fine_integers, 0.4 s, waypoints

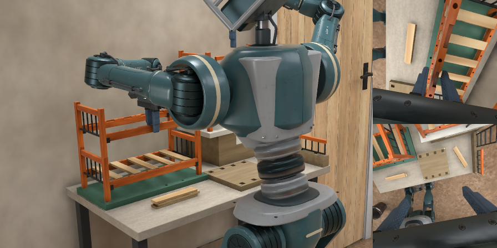R 389 -288 1281, -1 0 -100, 0 -100 0, 110. L 502 44 1013, 0 0 -100, 100 1 0, 26. Base. Camera -863 927 1406, 78 -58 -23, -61 -79 -4
38902,-28807,128110,-31388,6,116,11000,50193,4404,101278,22152,22270,-29,2616,0,0,0

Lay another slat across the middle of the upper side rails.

38894,-28802,128124,-31389,5,112,11000,50122,4478,105967,23318,21024,-29,2615,1,-2,0
